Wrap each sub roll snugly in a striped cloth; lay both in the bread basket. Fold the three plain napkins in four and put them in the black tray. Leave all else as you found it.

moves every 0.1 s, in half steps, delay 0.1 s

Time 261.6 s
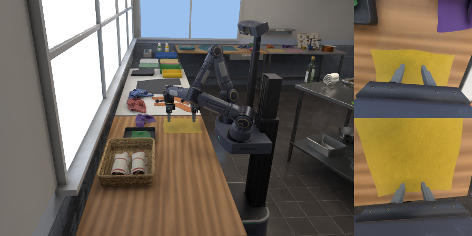C522 R535712750500600500497500600042e570589776 L489713748500600500496500600044e529641681

hold
R502498499
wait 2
L502498496
R502498496
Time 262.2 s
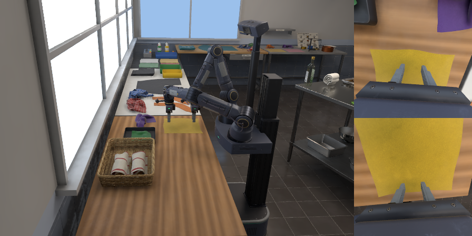C522 R535712749500600500496500600042e570589776 L489712748500600500496500600044e529641681

L502498496
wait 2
L502498499
R502500499 L502500499
R502504499 L502504499
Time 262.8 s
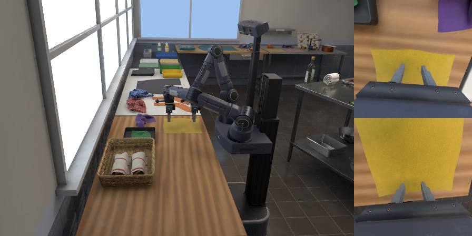C522 R535712749500600500496500600042e570589776 L489712747500600500496500600044e529641681

R502510499 L502510499
R502516499 L503516498
R502522499 L504522500
R503526501 L504524500
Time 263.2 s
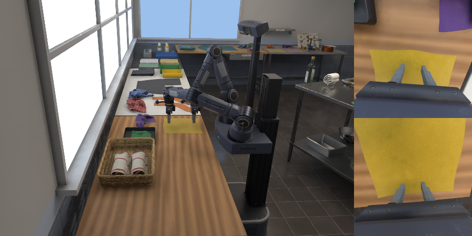C522 R535715749500600500496500600042e566590774 L489715747500600500496500600044e529642681

R503524501 L502524499
R502522499501500502500 L502524499
R502518499 L502518499
R502512499 L503512498
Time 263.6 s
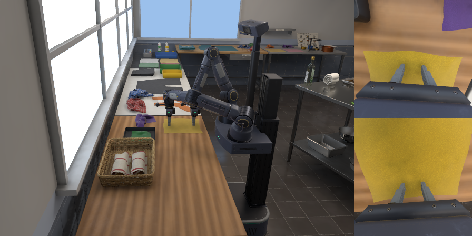C522 R535721749500600500496500600042e562592771 L489721748500600500496500600044e528644682

R502508499
L502502499
hold
hold
hold
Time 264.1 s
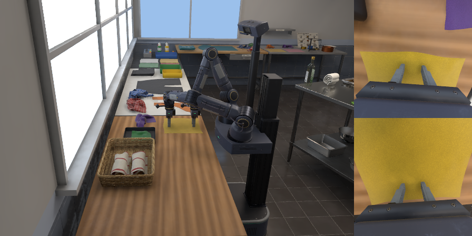C522 R535722749500600500496500600042e561592770 L489722747500600500496500600044e528645682

hold
hold
R502500499 L502502499
R502502499
hold
R502504499500500500496 L502504499500500500493
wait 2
R502502499 L502504499500500500504
L502504499500500500504
hold
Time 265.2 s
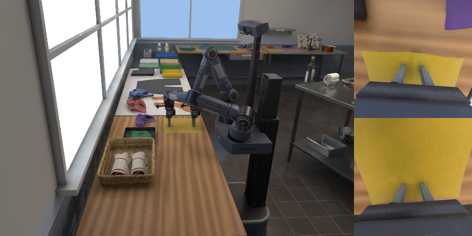C522 R535722749500600500496500600038e560593770 L489722748500600500496500600037e528645682

R502504499500500500493 L502504499500500500504
hold
hold
R502502499
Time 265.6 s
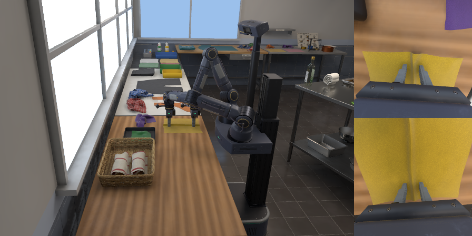C522 R535722749500600500496500600032e560593770 L489722748500600500496500600032e528645682

R502502499500500500494 L502504499500502500504
hold
R503504501 L503504498500500500490
L503504498500500500490
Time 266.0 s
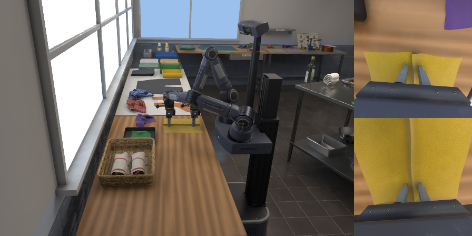C522 R535722749500600500496500600026e560593770 L489722748500600500497500600016e528645682

L502504499500500500509
R503502501
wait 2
R502504499
hold
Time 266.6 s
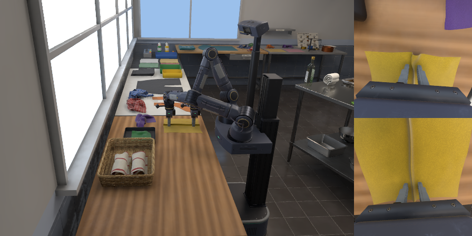C522 R535722749500600500496500600026e560593770 L489722748500600500497500600025e528645682

R502504499502500499494 L503504498500500500494
hold
R503502501500500500494
hold
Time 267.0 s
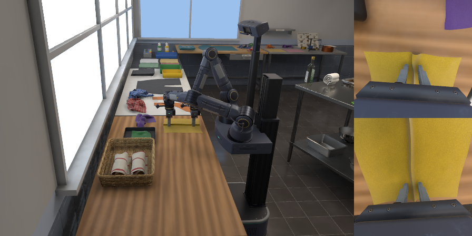C522 R535722749500600500496500600026e560593770 L489722748500600500497500600025e528645682

hold
R502504499
R502504499500500500493 L502504499500500500494
hold
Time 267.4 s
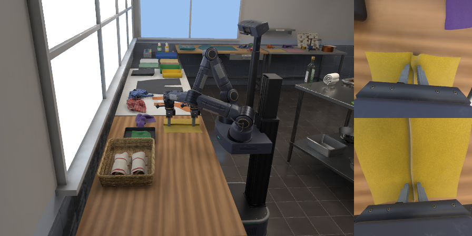C522 R535722749500600500496500600015e560593770 L489722747500600500497500600014e528645682

hold
hold
R503502501500500500495 L502504499500500500495
hold
R502504499500500500497 L502504499500500500497
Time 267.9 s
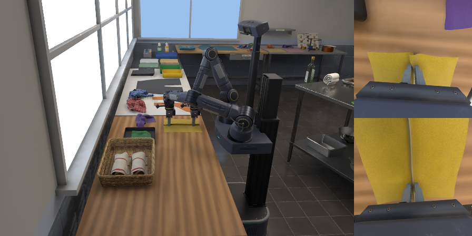C522 R535722749500600500497500600008e560593770 L489722748500600500496500600009e528645682

hold
hold
hold
R502502499
hold
R502504499
hold
hold
hold
R502502499 L503506498
hold
R502504499 L503504498
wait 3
R502502499
hold
hold
R502504499
hold
hold
L502506499
R502502499
L503504498
R502504499
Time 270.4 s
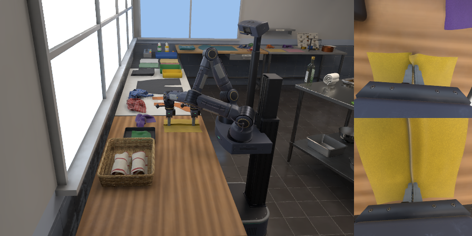C522 R535722749500600500497500600002e560593770 L489722748500600500496500600005e528645682

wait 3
R502502499
hold
hold
R502504499
hold
L502506499
hold
hold
R502502499 L503504498
hold
R502504499
hold
hold
R502502499
L502506499
R502504499
L503504498
hold
hold
R502502499
hold
hold
R502504499
hold
hold
L502506499
hold
hold
R502498499 L502500499
R502492499 L503494498
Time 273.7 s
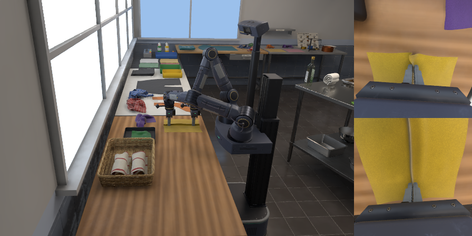C522 R535722749500600500497500600002e561593770 L489722748500600500496500600004e528645682

R502482499 L503484498
R503472498 L502474499500500500495
R503468498 L502466499
R502464499 L502462499
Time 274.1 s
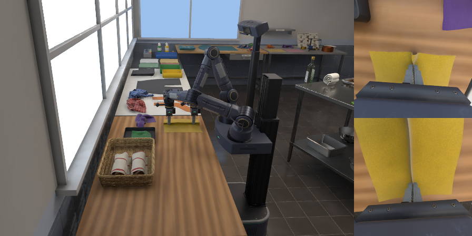C522 R535717749500600500496500600002e566590774 L489718747500600500496500600003e529642682

R502462499 L502462499
R502462499 L502462499
R503464498 L502462499
R502464499 L502462499
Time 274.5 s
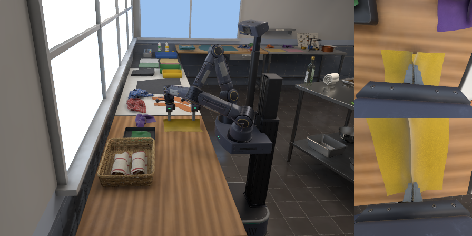C522 R535709749500600500497500600002e573588778 L489710748500600500496500600002e530639682

R502462499 L502462499
R501462497 L502462499
R501462497 L503462498
R502464499 L502462499e503494501
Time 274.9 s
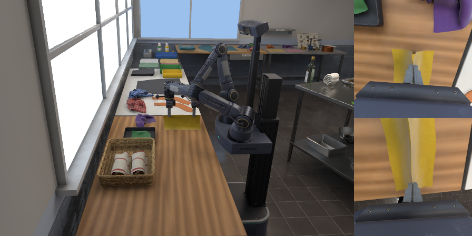C522 R535701749500600500497500600002e580587782 L489702748500600500496500600002e532635682

R502464499 L502462499
R503464498 L501466497
R503466498 L503466498
R502470499 L502470499
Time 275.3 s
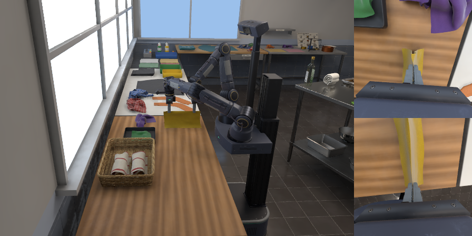C522 R535694749500600500497500600002e586587785 L489694748500600500496500600002e533633682

R502478499 L502476499
R501486497 L502484499
R501492497
hold
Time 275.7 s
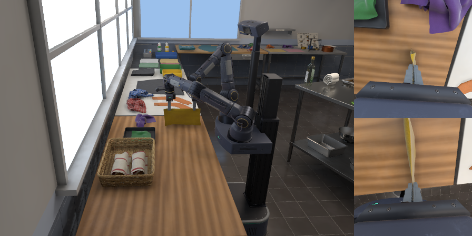C522 R535691749500600500497500600002e587587786 L489691748500600500496500600002e533632683

hold
hold
hold
hold
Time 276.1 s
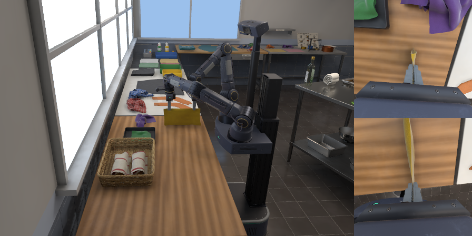C522 R535691749500600500497500600002e587587786 L489691748500600500496500600002e533632683

hold
hold
hold
hold
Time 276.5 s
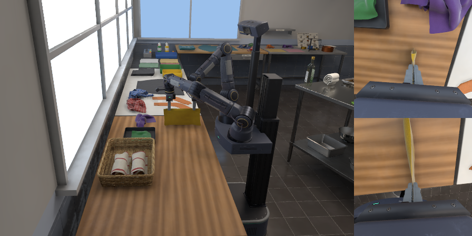C522 R535691749500600500497500600002e587587786 L489691748500600500496500600002e533632683

hold
hold
hold
hold
hold
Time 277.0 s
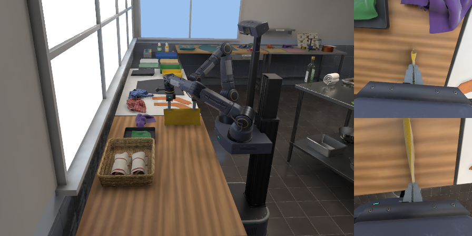C522 R535691749500600500497500600002e587587786 L489691748500600500496500600002e533632683

hold
R502502496503500501500 L501500494503500501500
R503506493506500501500 L502504492506500501500
R504510488510500501500 L501508487507500500500
R502512485512500500500 L504512483512500500500
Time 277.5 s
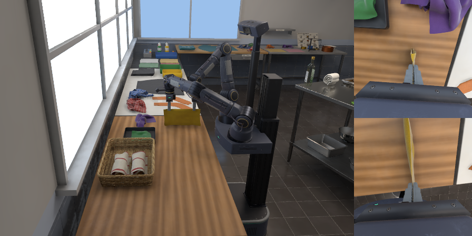C522 R535692748500600504497496600002e585587784 L489692746500600503497497600002e533631679

R503516482514500500500 L504514481514500500500
R503518479514500500500 L502516477514500500500
R503516479514500500500 L502514477514500500500
R502516477513500501500 L502514477514500500500
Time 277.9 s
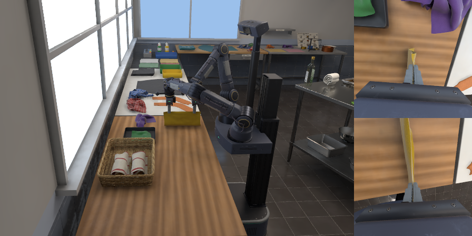C522 R535696744500599514497486599002e578587777 L489696742500599513497487599002e531631668

R504516476513500501500 L504516476514500500500
R504516476513500501500 L502516477514500500500
R502514477513500501500 L502514477514500500500
R502514477513500501500 L502514477513500501500e496514453
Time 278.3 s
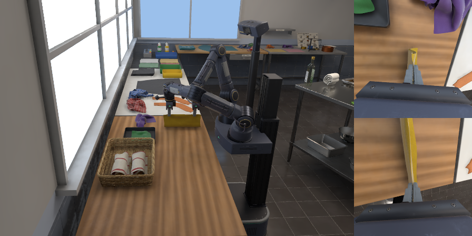C522 R535699739499597523497477597002e572587768 L489699738499597523497477597002e531631658

R501516476513500499500 L503514475513500501500
R502516477513500499500 L502514477514500500500
R502516477513500501500 L502514477514500500500
R505516478513500501500 L502516477512500500500
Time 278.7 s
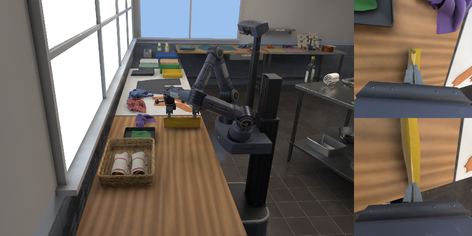C522 R535703735499594533497467594002e567589758 L490703732499594533497467594002e531634647

R502516477513500501500 L502516477512500500500
R502516477513500501500 L503516479513500501500
R503516479512500500500 L503516479514500500500
R503516479512500500500 L503516479514500500500
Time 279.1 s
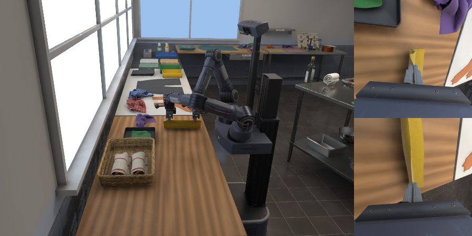C522 R535707730498591542497458591002e563593747 L490706728498591542497458591002e532637639

R502516480513500501500 L503516479512500500500
R503516479513500501500 L503516479512500500500
R503516479513500501500 L502516480513500501500
R503518479513500499500 L502516480513500501500
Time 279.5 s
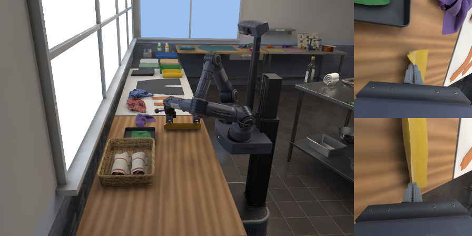C522 R536710725498586550497450586002e561597736 L490710723498587550497450587002e533642630

R502518480512500500500 L502516480513500501500
R502516480512500500500 L503516479514500500500
R502516480513500501500 L503516479513500499500
R503518479513500501500 L502516480512500500500e510540463
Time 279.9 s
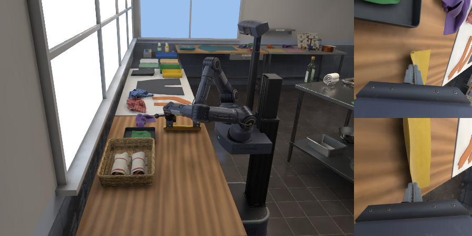C522 R536714720498581558497442581002e559603726 L490714718498581558497442581002e535648622

R502516480513500501500 L502516480513500501500
R502516480512500500500 L502516480513500501500
R503516482510500501500 L503516482510500501500
R503514486507500500500 L503514486507500500500
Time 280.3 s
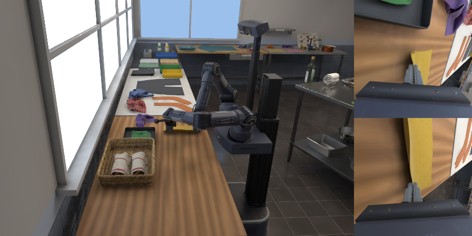C522 R536718716498576565498435576002e558609717 L490718714498576565497435576002e538655615

R502510489 L502508489
R502506492503500501500 L502506492503500501500
hold
hold
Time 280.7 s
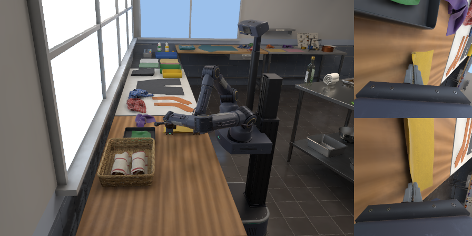C522 R536720714498574567498433574002e558612714 L490719712497574567498433574002e539658613

hold
R501500502
L501500502
R500500504 L500500504
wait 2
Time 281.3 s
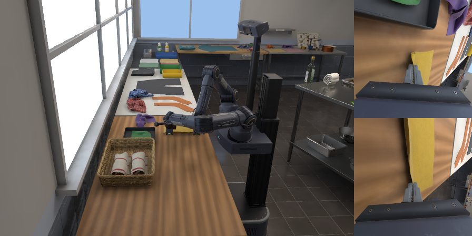C522 R536720714498574567498433574002e558612714 L490720712497574567498433574002e539658613

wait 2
R501498502500500500511 L501496502500500500511
R501496502
L501496502
hold
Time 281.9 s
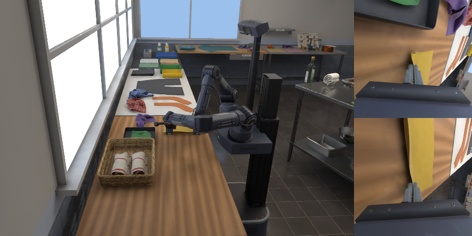C522 R536719714498574567498433574009e558612715 L490719712497574567497433574013e539658613

hold
hold
R503498501 L503498501
R504490495 L504490495
R502482489 L502482489
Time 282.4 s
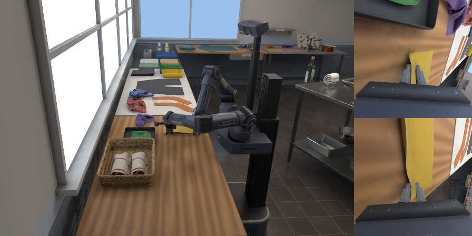C522 R536719714498574567498433574013e558611715 L490718712497574567497433574013e539657613

R502480485 L502480485
R502480485 L502480485
R502478485 L502478485
R501480487 L501480487
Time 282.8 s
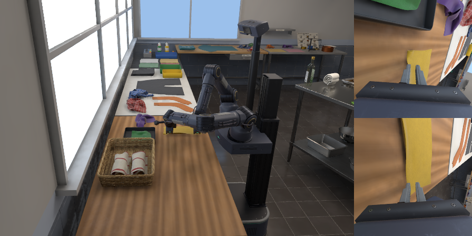C522 R536714710498574567498433574013e559610715 L490714708497574567497433574013e542655611

R502488492 L502488492
hold
hold
L502498503
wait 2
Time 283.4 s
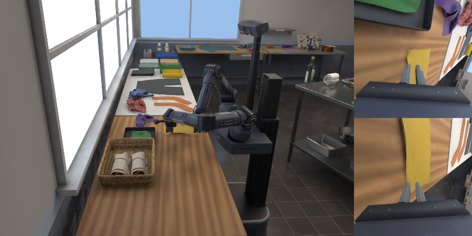C522 R536713709498574567498433574013e560610715 L490713707497574567497433574013e542654610

R502496506496496498500 L502496499497504502500
R502492511495492496503 L501494494496506505503
R504488517491488494500 L502490492494510509500
R503486519487484491506 L503488486490514511506
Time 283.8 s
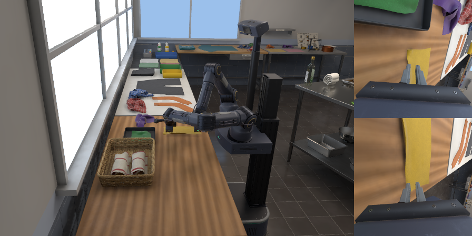C522 R536712710496577564492436576014e560607718 L490712706498576565503435576013e543652610

R503484524484482489500 L505484485487518513500e503488501
R503484524483480487503 L502482485486520516510
R502484525481478486500 L502484485486522516500
R500484526481478486503 L503486486486522516503
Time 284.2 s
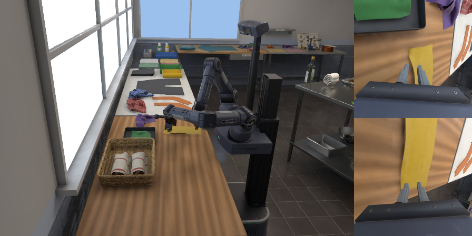C522 R536708715495584553474447581022e560600731 L491708702498582558521444580023e543649610

R501486528483478487500 L502488489486522516500
R502488525483478487503 L502488492485522514500
R502490525483478487500 L501490494485520514500
R500492526483478487500 L501492494488522515504
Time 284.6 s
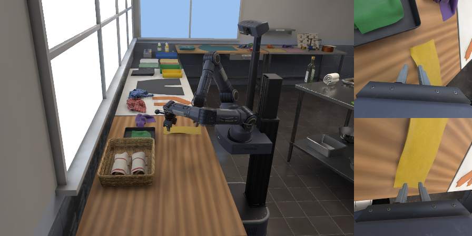C522 R536706720496591541456461581028e560594745 L491706700497587549539456581026e543644612

R498494527485476488500 L505494497489524512500
R497496528487474491504 L507494500488524510500
R493496530486472492500 L508494502488526510500
R490496533484472494500 L512494504489526509504e494500509
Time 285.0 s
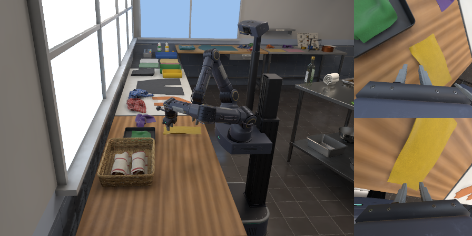C522 R535705726496595530439474574032e561592757 L492705699498591542557467575030e542642615

R487498532487472494500 L514496503489526509500
R486498530487472494504 L517496504489526509500
R485496529486472492500 L518496505489526509500
R485496529486472492500 L519496507489526509504
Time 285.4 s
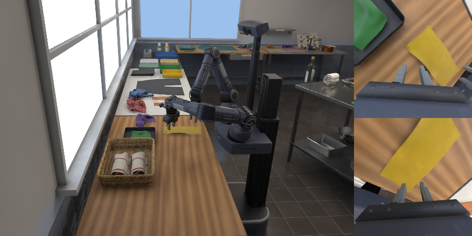C522 R532705733496598519423485562036e563591768 L495705700500594535573477564034e541641617

R483498522487474494500 L520496506489526509500
R482498521487474494504 L521496508489526509500
R483498513487472494500 L521498508489526509500
R482498509487472494500 L521498508491526508503
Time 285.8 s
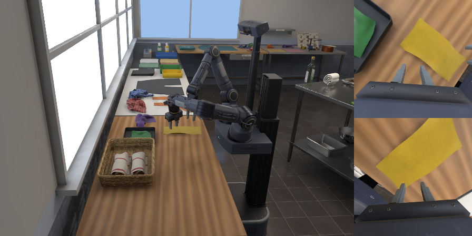C522 R528705737498600508411495546040e564592776 L499704701499596527585487550038e540638620

R482498505486472497500 L523500509491526508500e493500512
R479500501487470499500 L526500514493528507500
R478504500488470500500 L528502522492528505500
R475506497488470500503 L531504526492528505500
